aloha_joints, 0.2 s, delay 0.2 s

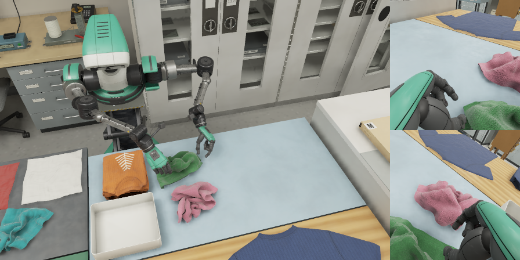R joints 114 -16 -94 33 94 -54 32, 666 215 909, -11 24 -97, 92 40 0, 20, tips 15 22 124, 15 72 125, 6 44 74, -10 40 66, -21 40 59. L joints 112 98 -105 123 43 -45 111, 555 405 844, 51 -39 -77, -61 -79 0, 16, tips 15 -25 124, 16 -69 125, 6 -44 74, -10 -41 66, -21 -39 59. Torso joints 133. Base. Camera 1578 188 2077, -69 12 -71, 18 98 -1
[1.962, 1.719, -1.834, 2.140, 0.751, -0.790, 1.936, 0.17, 0.015, -0.025, 0.124, 0.016, -0.069, 0.125, 0.006, -0.044, 0.074, -0.010, -0.041, 0.066, -0.021, -0.039, 0.059, 1.990, -0.272, -1.640, 0.585, 1.644, -0.941, 0.564, 0.21, 0.015, 0.022, 0.124, 0.015, 0.072, 0.125, 0.006, 0.044, 0.074, -0.010, 0.040, 0.066, -0.021, 0.040, 0.059, 0.133, 0.000, 0.000, 0.000]

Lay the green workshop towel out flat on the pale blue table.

[1.990, 1.541, -1.752, 2.052, 0.895, -1.078, 1.763, 0.13, 0.015, -0.025, 0.124, 0.015, -0.068, 0.125, 0.006, -0.044, 0.074, -0.010, -0.040, 0.066, -0.021, -0.039, 0.059, 1.990, -0.272, -1.640, 0.584, 1.645, -0.941, 0.563, 0.21, 0.015, 0.023, 0.124, 0.015, 0.071, 0.125, 0.006, 0.043, 0.073, -0.010, 0.041, 0.066, -0.021, 0.040, 0.058, 0.133, 0.000, 0.000, 0.000]
